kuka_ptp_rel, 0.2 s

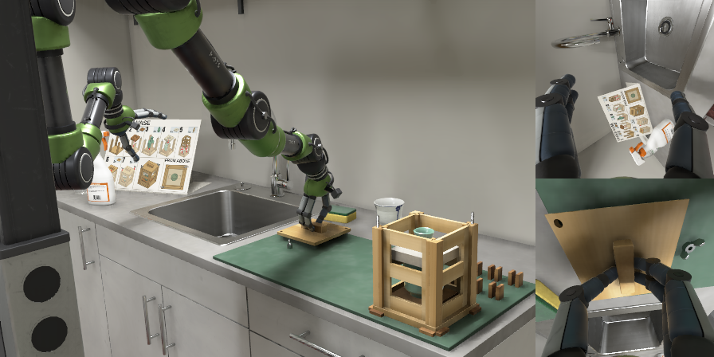R joints -21 40 34 -10 -38 -150, 690 22 48, -6 14 -99, -100 -1 6, 16, tips 0 -15 144, 12 17 146, -12 17 146. L joints 42 -3 130 0 -107 -42, 461 481 291, 82 16 -54, -57 18 -80, 126, tips 0 75 145, 12 -74 147, -12 -74 147. Torso joints 835. Base. Camera -443 -1083 559, 64 73 -23, 74 -67 -5

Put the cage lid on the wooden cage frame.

R: PTP_REL {A1 0.10, A2 -0.75, A3 2.09, A4 0.35, A5 -1.21, A6 -0.19}
R: GRIP(0.9)
